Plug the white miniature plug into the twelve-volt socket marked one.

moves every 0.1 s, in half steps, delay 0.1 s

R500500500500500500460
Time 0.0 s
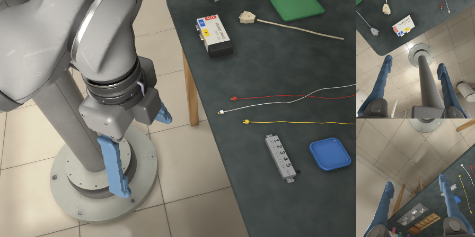C555 R477609308500600500542500591124e400555279 L481583423500600500458500409124e496535504

R500500500500472500460
R500500500500428500460
R500500500500388500460
R500500500500368500460e507540506
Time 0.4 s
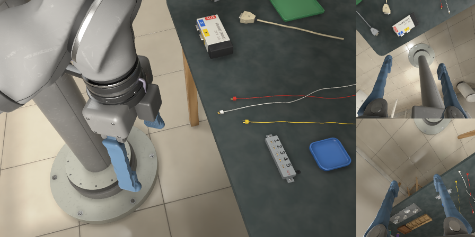C555 R477608308500600500511500599084e400557279 L481583423500600500458500409124e496535504

R500500500500362500460e506544508
R500502500500362500460e508546510
R500502500500362500460e510544511
R500500500500362500470e509544512
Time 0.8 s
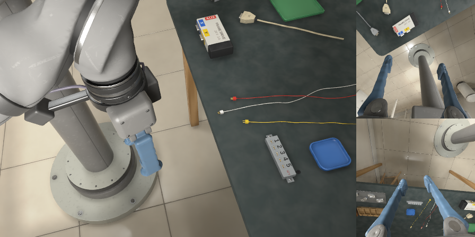C555 R477609308500600501435499576033e401564280 L481583423500600500458500409124e496535504

R500500500498360500500e508534510
R500500500498360500500e506522508
R500500500498360500500e503508503
R500500500500362500500e502500500
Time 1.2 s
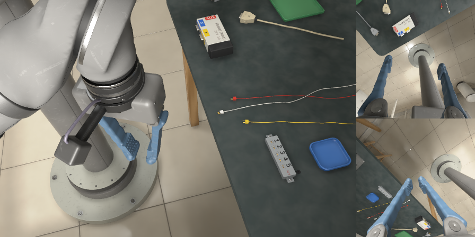C555 R477608308500600500400500504017e402569282 L481584423500600500458500409124e496535504

R500500500500362500500e500498500
R500500500500362500500e500498500
R511506515500384500500e513502507
R528514539500422498500
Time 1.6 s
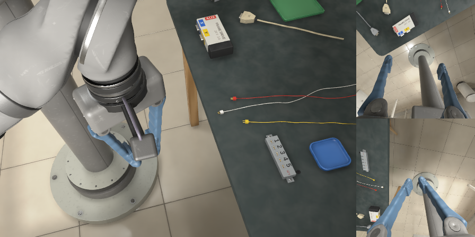C555 R477609309500600500427500432017e403569282 L481583423500600500458500409124e496535504

R550526569500452498500
R564536589500466498500
R571544601499468498500
R574550604499468496500e578554578
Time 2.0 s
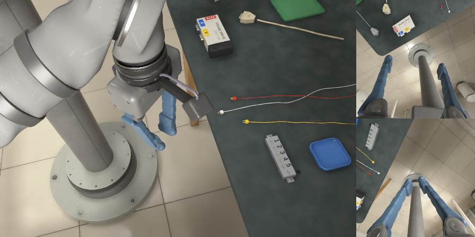C555 R487614322500600501447500415017e414573290 L481583423500600500458500409124e496535504

R574552604499468496500e574560587
R573556603501466494500
R571560601499464494500
R571564601499462494500
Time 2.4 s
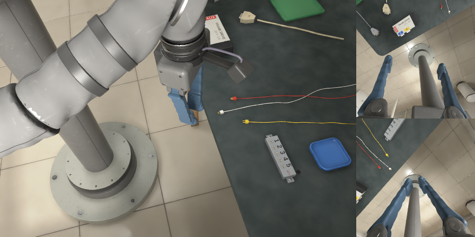C555 R500623339502600501465502406017e426583305 L481583423500600500458500409124e496535504

R568570596499458494500
R567576593499456494500
R559582581497454493500
R551584571497454493500
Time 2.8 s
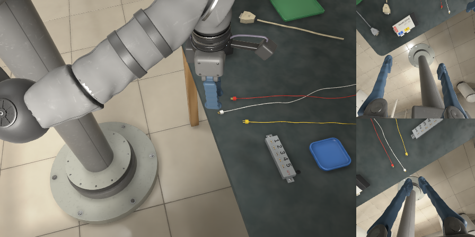C555 R511636355504600502490502401017e434592324 L481583423500600500458500409124e496535504

R539580552497456493500
R527570535497462493500
R516554518497470493500
R508540508499476494500
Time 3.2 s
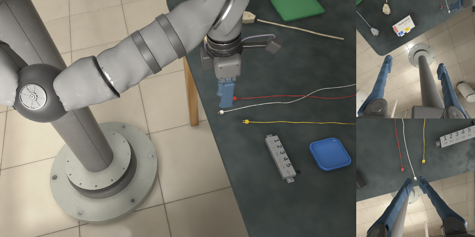C555 R516648363506600501514501401017e435597333 L481583423500600500458500409124e496535504

R503524503
R500514500500492498500
hold
hold
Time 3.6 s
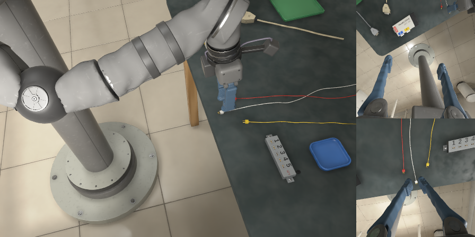C555 R517651363507600502520500402017e434599334 L481583423500600500458500409124e496535504

hold
hold
R502510500500502500500
R504520501
R503530503500504500500
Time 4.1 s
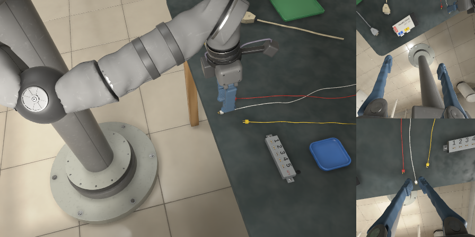C555 R517653363507600502520500402017e434599334 L481583423500600500458500409124e496535504

R504534501
R502530500
R502526500
R500518502
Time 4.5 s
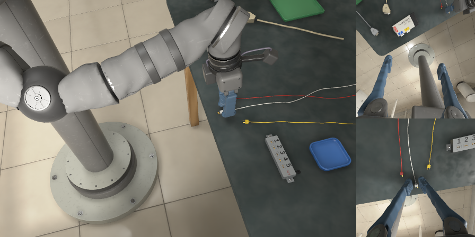C555 R517658363507600502518500402017e434600335 L481584423500600500458500409124e496535504

R500514500
hold
R500504498
hold
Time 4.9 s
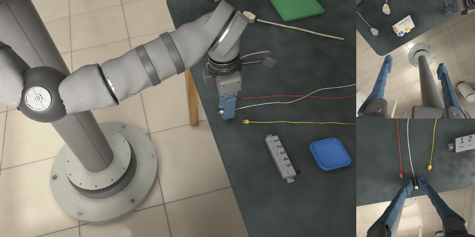C555 R517659364507600502519500402017e434601336 L481583423500600500458500409124e496535504

hold
R500502500500500500492
R500502500500500500492
R500502500500500500492
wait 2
R500502500500500500492
hold
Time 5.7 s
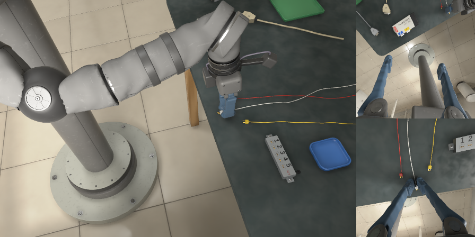C555 R517660364507600502519500402007e434601336 L481583423500600500458500409124e496535504

hold
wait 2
R503482497501500494500
R508464492503500486500
R516448483506500475500e470518460
